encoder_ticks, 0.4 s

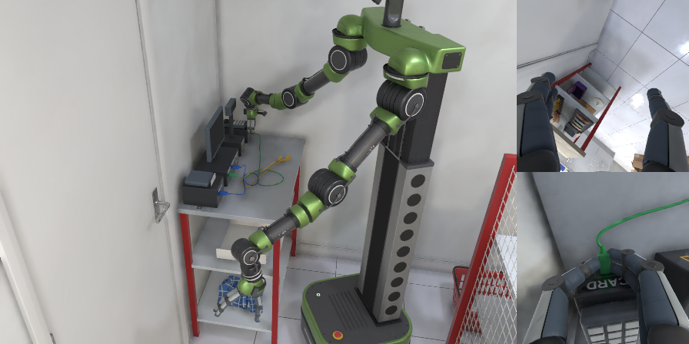R joints 61 41 38 -32 -62 -116, 346 -792 914, 2 10 -99, 42 90 10, 9, tips 0 -11 142, 12 15 146, -12 15 146. L joints 18 42 31 -12 -83 -12, 686 443 885, 45 16 -88, -89 4 -45, 126, tips 0 75 145, 12 -74 147, -12 -74 147. Torso joints 758. Base. Camera 881 1520 2116, -20 -83 -53, -97 24 0
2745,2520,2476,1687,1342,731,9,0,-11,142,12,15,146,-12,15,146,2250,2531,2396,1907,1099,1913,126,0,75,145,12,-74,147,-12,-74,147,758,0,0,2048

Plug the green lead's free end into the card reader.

2744,2510,2497,1684,1334,733,0,0,24,117,12,-20,127,-12,-19,127,2250,2531,2396,1907,1099,1913,126,0,75,145,12,-74,147,-12,-74,147,758,0,0,2049
